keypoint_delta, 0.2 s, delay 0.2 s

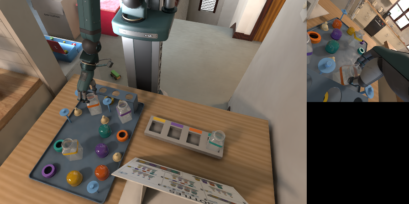R -284 690 546, 0 100 0, -43 0 -90, 38, tips 15 19 125, 21 73 126, 4 72 126. Base. Camera 812, 1 80 60, 100 -2 0

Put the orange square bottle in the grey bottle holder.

R500477500492500484508500516t503529492i500482495m500492497 B500500500
